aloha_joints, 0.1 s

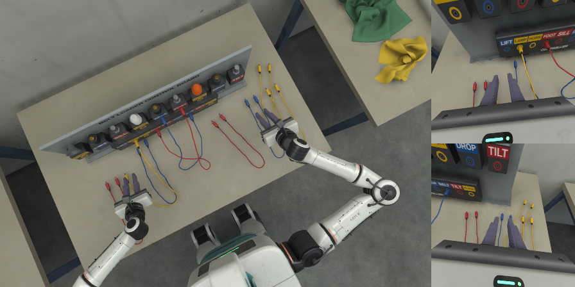R joints 126 82 -123 124 -117 57 50, 528 -370 154, 71 0 -71, 0 -100 0, 25. L joints 111 55 -119 126 -134 62 85, 544 222 108, 71 -1 -70, -2 -100 0, 26. Torso joints 305. Base. Camera 389 -86 1284, 10 -6 -99, -46 -89 0
[1.939, 0.964, -2.069, 2.203, -2.343, 1.087, 1.486, 0.20, 2.204, 1.439, -2.148, 2.159, -2.049, 0.999, 0.873, 0.20, 0.305, 0.000, 0.000, 0.000]

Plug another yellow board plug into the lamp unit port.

[1.897, 1.101, -2.114, 2.283, -2.444, 1.057, 1.458, 0.20, 2.204, 1.438, -2.148, 2.158, -2.050, 0.999, 0.875, 0.20, 0.305, 0.000, 0.000, 0.000]
